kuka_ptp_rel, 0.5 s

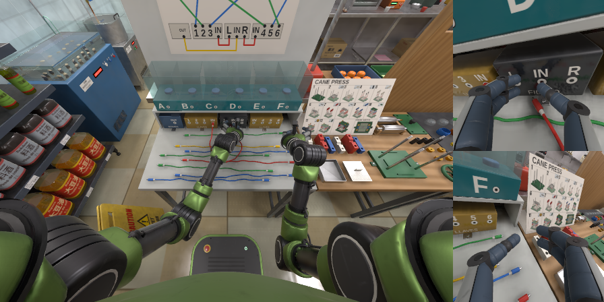R joints 9 -1 137 15 -78 72, 576 -332 986, 77 -54 -35, -40 -83 40, 26, tips 0 -22 145, 12 21 147, -12 21 147. L joints -27 17 93 7 -46 83, 724 -23 883, 92 18 -34, 8 -95 -29, 26, tips 0 23 146, 12 -21 147, -12 -20 147. Torso joints 508. Base. Head 0 55. Camera 106 -1 1503, 57 0 -82, 0 -100 0

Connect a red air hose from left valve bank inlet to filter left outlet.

R: PTP_REL {A1 -0.01, A2 0.02, A3 -0.05, A4 -0.01, A5 0.02, A6 0.00}
L: PTP_REL {A1 0.10, A2 -0.01, A3 -0.28, A4 0.18, A5 0.27, A6 -0.20}
L: GRIP(26.4)
